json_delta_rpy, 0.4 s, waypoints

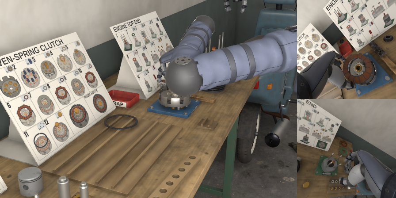R 552 -247 292, 0 0 -100, 100 -3 0, 54, tips 15 12 125, 24 81 126, 6 82 125, -10 40 66, -22 39 59. L 478 256 112, 0 0 -100, -95 -32 0, 55, tips 15 0 125, 15 -95 126, 6 -45 63, -10 -43 56, -22 -42 51. Base. Camera -293 1191 532, 64 -67 -37, -73 -69 0

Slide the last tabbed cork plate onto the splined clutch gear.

{"right": {"position": {"x": -0.2, "y": -0.4, "z": 0.3}, "thumb": {"thumb_x": -0.6, "thumb_y": -1.1, "thumb_z": 0.0}, "index": {"index_x": 1.0, "index_y": -0.1, "index_z": 0.0}, "middle": {"middle_x": 0.0, "middle_y": 0.4, "middle_z": 0.0}, "ring": {"ring_x": -0.1, "ring_y": 0.0, "ring_z": -0.7}, "little": {"little_x": 0.2, "little_y": -0.1, "little_z": 0.0}}, "left": {"position": {"x": -1.1, "y": 1.5, "z": -21.9}, "rotation": {"roll": -2.2, "pitch": -2.1, "yaw": 0.9}, "grip": 0.42, "thumb": {"thumb_x": 1.6, "thumb_y": -23.1, "thumb_z": -0.1}, "index": {"index_x": 0.6, "index_y": 22.1, "index_z": 1.5}, "middle": {"middle_x": 0.0, "middle_y": 0.2, "middle_z": 0.2}, "ring": {"ring_x": -0.1, "ring_y": -0.3, "ring_z": -0.2}, "little": {"little_x": 0.4, "little_y": 0.0, "little_z": 0.0}}, "base": {"forward": 0.0, "left": 0.0, "turn_left": -0.1}}
